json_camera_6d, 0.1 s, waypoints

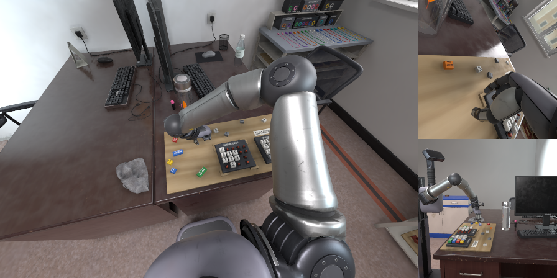R -29 4 602, 0 58 82, 78 -51 36, 23, tips 12 14 104, 13 64 106, 6 36 62, -8 34 55. Base. Camera 572, 0 -57 -82
{"arm": {"position": [-0.029, 0.004, 0.602], "rotation": [-0.620, -0.641, 0.452, 0.785, -0.508, 0.356], "gripper": 0.023, "thumb": [0.012, 0.014, 0.104], "index": [0.013, 0.064, 0.106], "middle": [0.006, 0.036, 0.062], "ring": [-0.008, 0.034, 0.055]}, "base": [0.000, 0.000, 0.000]}

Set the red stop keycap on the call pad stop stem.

{"arm": {"position": [-0.119, -0.011, 0.627], "rotation": [-0.911, -0.337, 0.237, 0.413, -0.747, 0.521], "gripper": 0.023, "thumb": [0.012, 0.015, 0.104], "index": [0.013, 0.064, 0.106], "middle": [0.006, 0.036, 0.061], "ring": [-0.008, 0.034, 0.055]}, "base": [0.000, -0.001, 0.000]}
